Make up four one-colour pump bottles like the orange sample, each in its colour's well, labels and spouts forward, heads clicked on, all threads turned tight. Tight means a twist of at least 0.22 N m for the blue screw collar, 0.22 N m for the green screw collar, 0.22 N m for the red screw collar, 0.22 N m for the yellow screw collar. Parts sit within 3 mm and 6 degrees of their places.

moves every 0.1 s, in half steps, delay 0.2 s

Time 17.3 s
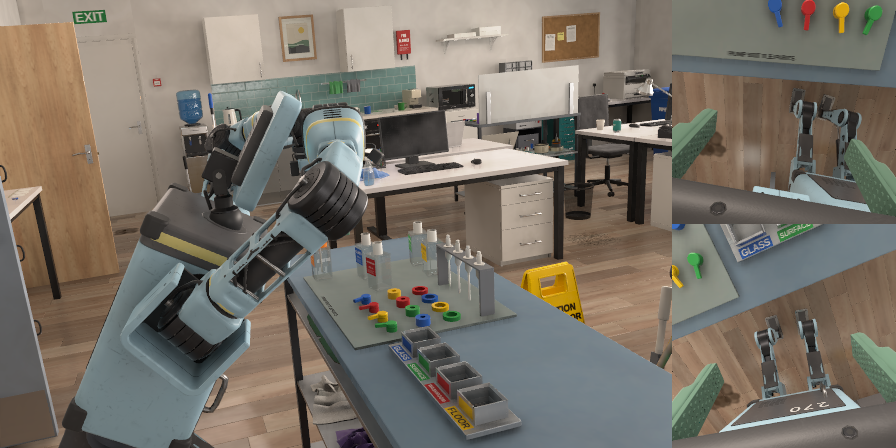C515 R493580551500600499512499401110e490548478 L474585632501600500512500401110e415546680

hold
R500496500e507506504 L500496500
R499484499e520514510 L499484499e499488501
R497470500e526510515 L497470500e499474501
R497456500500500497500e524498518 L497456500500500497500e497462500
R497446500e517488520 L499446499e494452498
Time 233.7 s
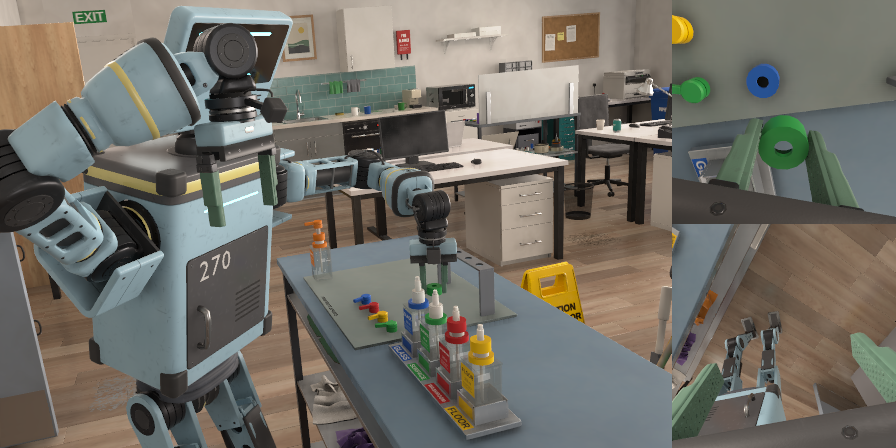C515 R462546454499600500451499413110e396523427 L548637597500600500600500500037e512569664

L509458423500404500500
L501456423501404499500
L490460424501406499500
L481458425501406499500
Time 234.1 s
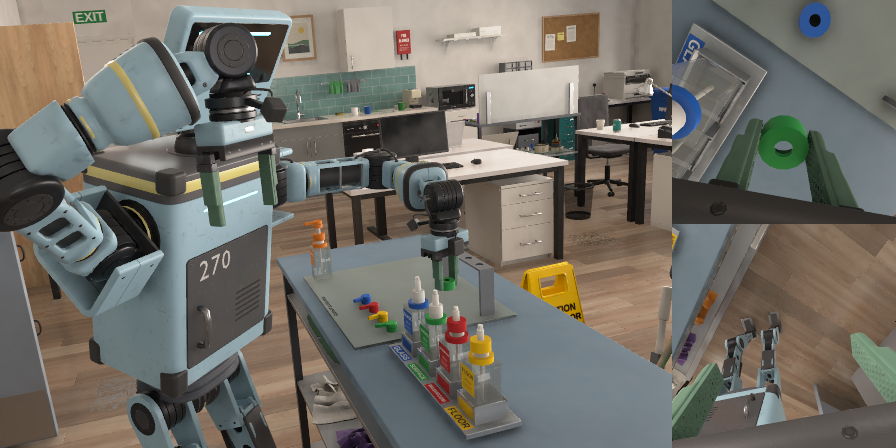C515 R462546454500600500451499413110e396523427 L552627580500600500575500567037e521568651

L474460427500404500500e525484442
L470462428500404500500e522480442
L467462428500404500500
L467464426500404500500
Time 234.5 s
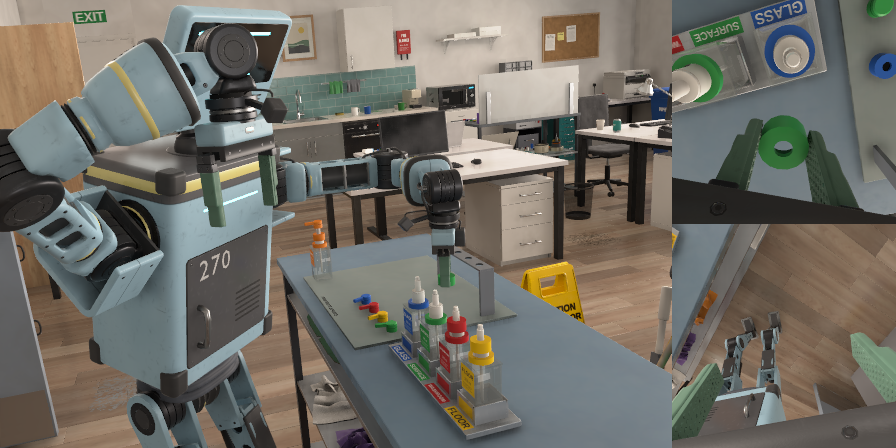C515 R462546454499600500451499413110e396523427 L547617562500600500503500600037e528565635

L467470426501404499500
L467486431501412499500
L472502441500424500500
L482514463499448501500
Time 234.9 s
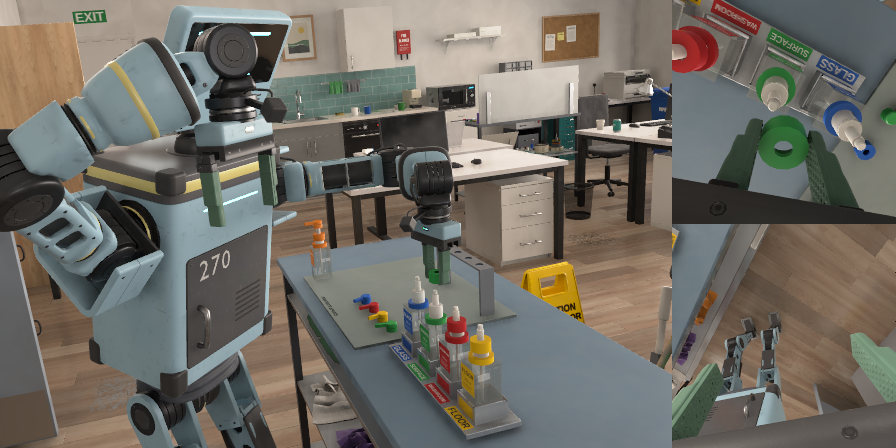C515 R462546454499600500451499413110e396523427 L541611548500600500444500583037e531563624

L492520485500472500500
L497514497
hold
hold
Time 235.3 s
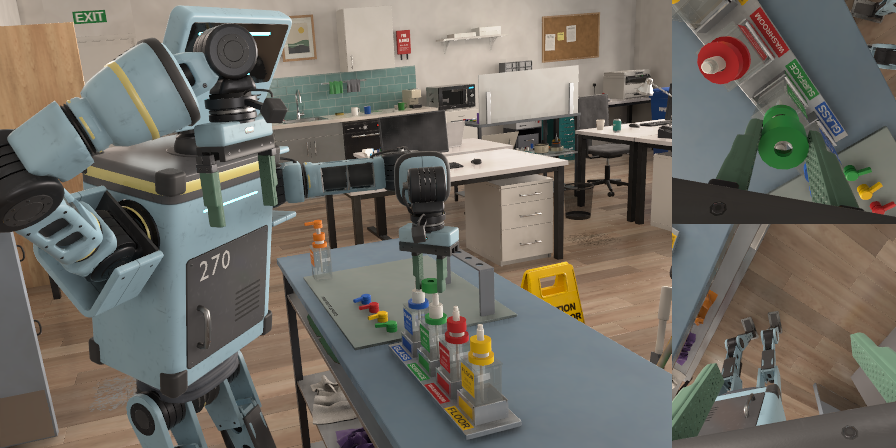C515 R462546454499600500451499413110e396523427 L536613539500600501415499553037e532564615

hold
L501500499500498500500
hold
L500500500
hold
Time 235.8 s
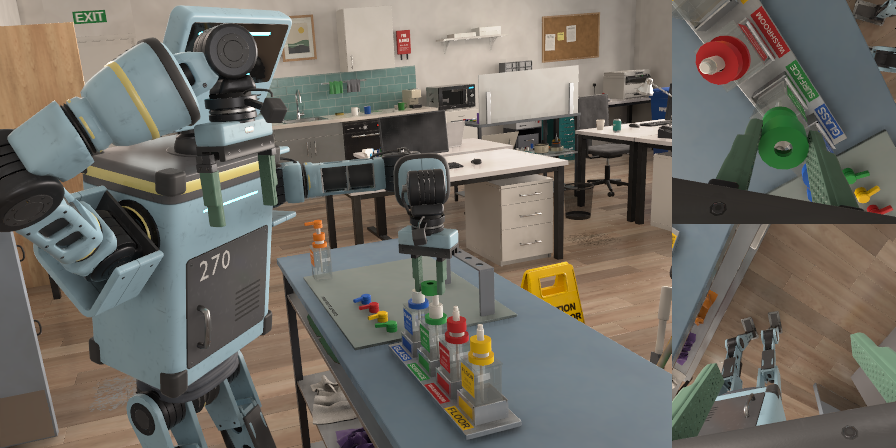C515 R462546454499600500451499413110e396523427 L536613539500600501415500552037e532564615

L502500504
L508500515
L514502526
L513510528e497498527
L510518519
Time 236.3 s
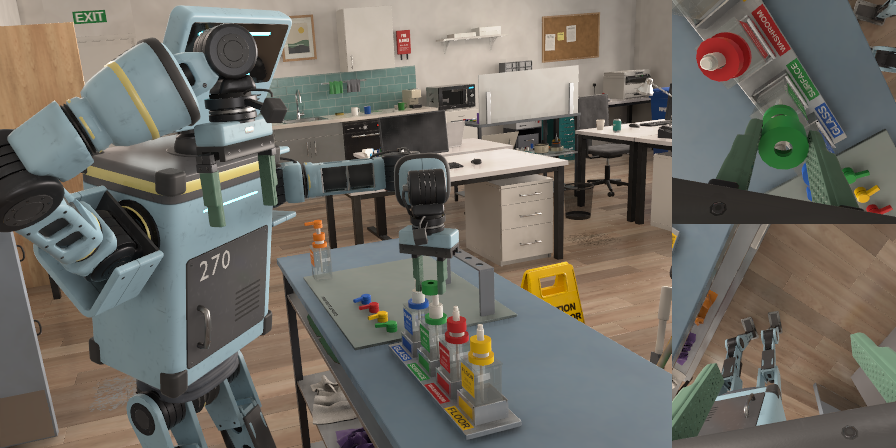C515 R462546454499600500451499413110e396523427 L537613540500600501415500552037e532564617

L505524510
L501526501
L500522500
L500516500
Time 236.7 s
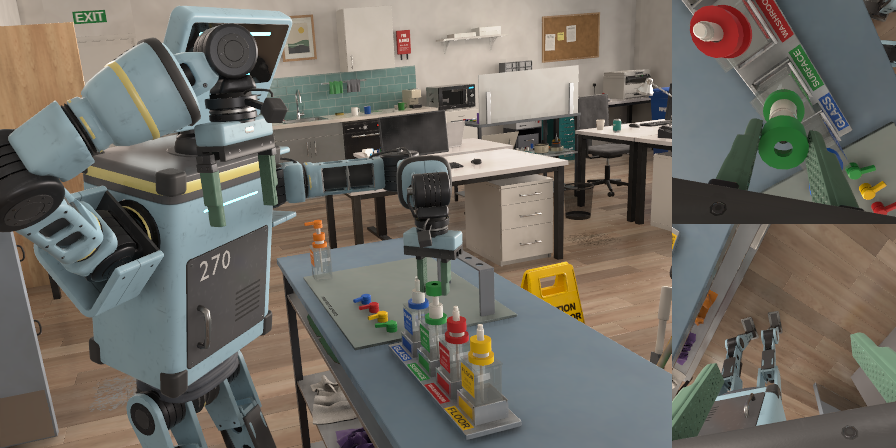C515 R462546454499600500451499413110e396523427 L539617545500600501415500552037e532565621

L499512501
L500510500
L500506500
hold
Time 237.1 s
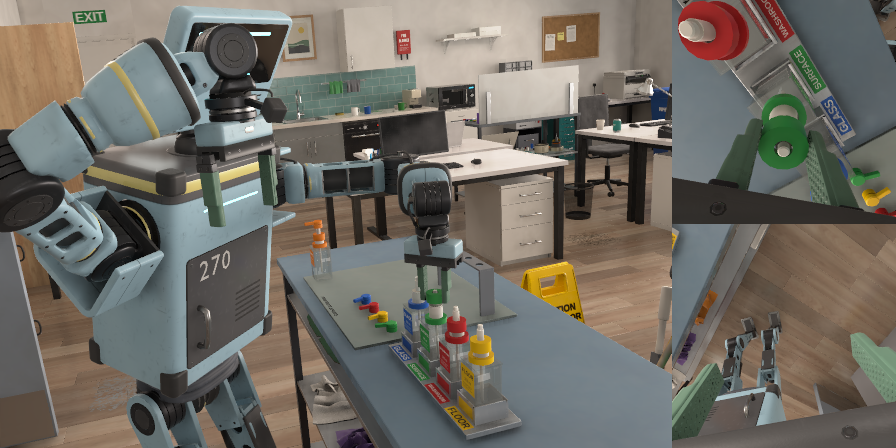C515 R462546454499600500451499413110e396523427 L539621545500600501415500552037e532567621

hold
hold
hold
L500506497511500494500
L500510494520500486500
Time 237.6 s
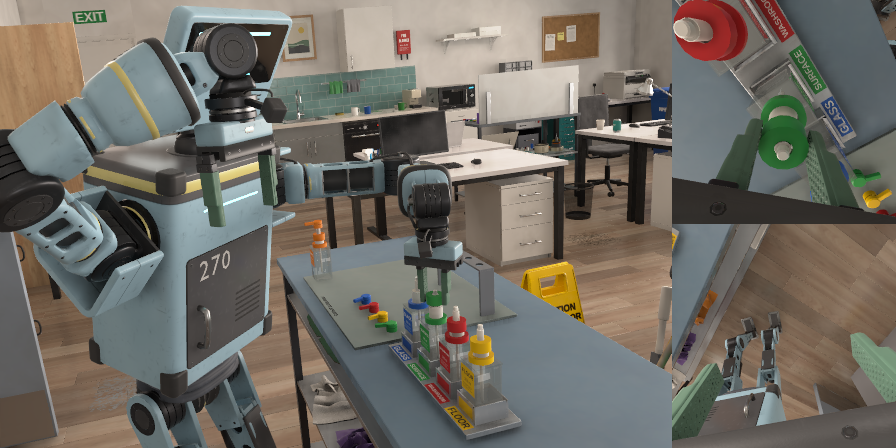C515 R462546454499600500451499413110e396523427 L539621545500600501415500552037e532567621

L500508497515502489500
L502504504
L503504505489500506500
L500504503480500514500
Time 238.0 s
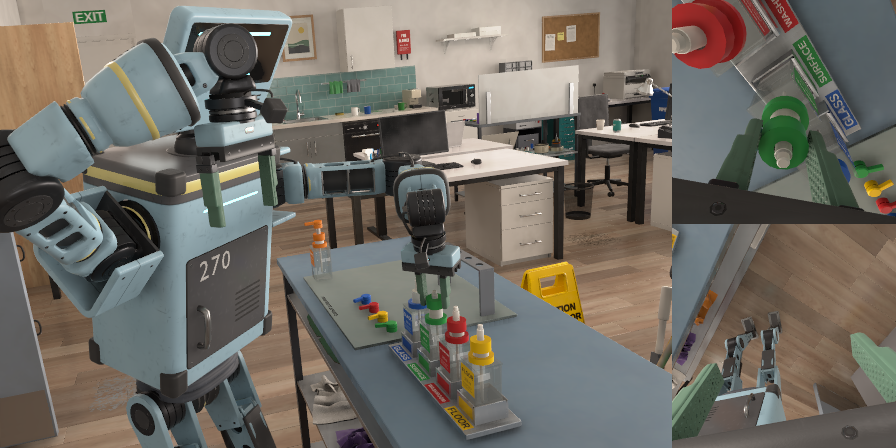C515 R462546453499600500451499413110e396523427 L539623544507599510415500553037e532566615

L500504500485500511500
hold
L500502497
hold
